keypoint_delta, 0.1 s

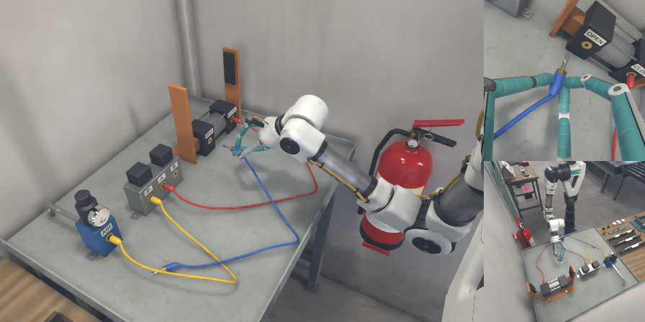R -23 667 840, -56 68 47, 56 -11 82, 7, tips 0 -22 198, 5 0 200, -2 1 200. Base. Camera 763, -2 65 76, 100 2 0

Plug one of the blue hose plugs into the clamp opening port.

R492527556490502484515497519t500520493i469485483m528484484 B500500500
